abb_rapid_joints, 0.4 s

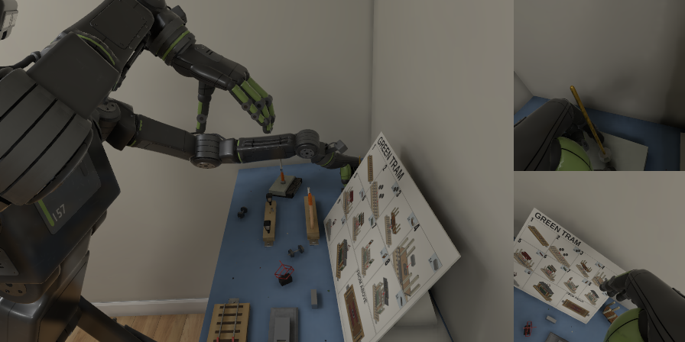R joints 117 10 -77 98 -98 102 -94, 423 49 422, 0 0 -100, 100 0 0, 96, tips 15 -12 123, 21 106 124, 4 106 125, -13 107 122, -28 104 102. L joints 41 34 -25 62 22 -54 63, 664 409 39, 30 -24 -92, -69 -72 -3, 19, tips 15 -22 125, 15 -68 126, 7 -45 73, -9 -40 66, -21 -40 59. Torso joints 461. Base. Camera 571 -480 635, -20 85 -49, 98 14 -14
T_ROB_R: MoveAbsJ [117.1,9.5,-77.0,97.5,-98.5,102.4,-94.0], vmax, fine, tool0;
T_ROB_R: g_MoveTo 96.0;
T_ROB_R: Set_thumb [15.0,-12.0,123.1];
T_ROB_R: Set_index [21.1,105.6,124.2];
T_ROB_R: Set_middle [4.0,106.3,125.3];
T_ROB_R: Set_ring [-12.5,106.7,121.6];
T_ROB_R: Set_little [-28.1,104.4,102.2];
T_ROB_L: MoveAbsJ [40.6,34.1,-25.4,62.2,21.5,-53.6,62.6], vmax, fine, tool0;
T_ROB_L: g_MoveTo 19.1;
T_ROB_L: Set_thumb [14.6,-22.1,124.5];
T_ROB_L: Set_index [14.8,-67.8,125.9];
T_ROB_L: Set_middle [6.6,-44.6,72.8];
T_ROB_L: Set_ring [-9.5,-40.0,65.5];
T_ROB_L: Set_little [-21.5,-39.8,58.7];
Set_torso [460.7];
Set_base [0.0,0.0,0.0];

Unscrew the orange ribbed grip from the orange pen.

T_ROB_R: MoveAbsJ [117.1,9.5,-76.9,97.6,-98.5,102.5,-94.0], vmax, fine, tool0;
T_ROB_R: Set_thumb [14.9,-12.0,123.1];
T_ROB_L: MoveAbsJ [43.0,36.3,-24.1,68.4,23.2,-61.3,61.9], vmax, fine, tool0;
T_ROB_L: g_MoveTo 14.8;
T_ROB_L: Set_thumb [15.0,-25.7,124.8];
T_ROB_L: Set_index [14.8,-68.3,125.9];
T_ROB_L: Set_middle [6.4,-43.6,73.6];
T_ROB_L: Set_ring [-9.5,-40.4,65.4];
T_ROB_L: Set_little [-20.6,-39.0,60.1];
